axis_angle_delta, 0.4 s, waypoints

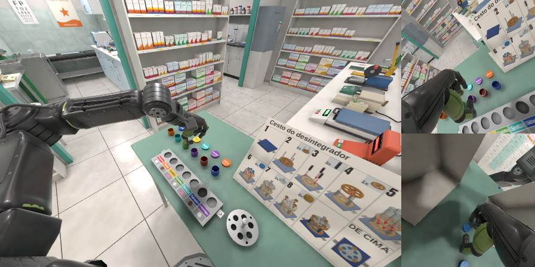R 322 -545 5, 0 0 -100, -83 56 0, 21, tips 16 22 106, 17 71 108, 6 44 74, -10 40 66, -22 39 60. L 453 99 201, 0 0 -100, -82 57 0, 17, tips 17 -25 107, 17 -69 108, 6 -44 74, -10 -40 66, -22 -39 60. Base. Camera 106 14 547, 74 14 -65, 19 -98 0

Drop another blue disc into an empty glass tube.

right position: 0.0 0.0 -0.8; rotation: 0.24 -0.97 -0.03 0.2; gripper: 2.1; thumb: 0.0 0.0 0.0; index: -0.1 0.0 0.0; middle: 0.0 0.0 0.0; ring: 0.0 0.0 0.0; little: 0.0 0.0 0.0
left position: 0.0 0.0 0.0; gripper: 1.7; thumb: 0.0 0.0 0.0; index: 0.0 0.0 -0.1; middle: 0.0 0.0 0.0; ring: 0.0 0.0 0.0; little: 0.0 0.0 0.0
